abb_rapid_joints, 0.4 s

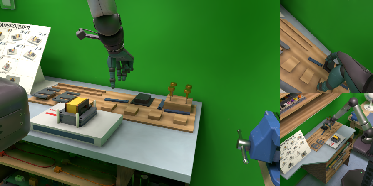R joints 8 45 5 99 -29 -1 16, 623 -21 112, 0 -7 -100, 100 10 -1, 81, tips 15 -1 124, 23 95 125, 6 95 125, -10 40 66, -21 39 59. Torso joints 822. Base. Camera -103 -341 361, 89 29 -34, 33 -94 6
MoveAbsJ [7.7,44.9,4.5,99.4,-28.8,-0.8,16.4], vmax, fine, tool0;
g_MoveTo 81.0;
Set_thumb [14.9,-1.2,124.5];
Set_index [23.4,94.6,125.2];
Set_middle [6.1,95.0,125.3];
Set_ring [-9.8,40.4,65.7];
Set_little [-21.4,39.4,59.5];
Set_torso [822.0];
Set_base [0.0,0.0,0.0];

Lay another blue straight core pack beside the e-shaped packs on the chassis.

MoveAbsJ [24.6,61.9,22.7,74.3,-32.9,11.9,7.1], vmax, fine, tool0;
Set_thumb [15.0,-1.1,124.2];
Set_index [23.3,94.5,125.2];
Set_middle [6.2,94.8,125.3];
Set_little [-21.2,39.4,59.6];
Set_base [0.1,-0.1,0.0];
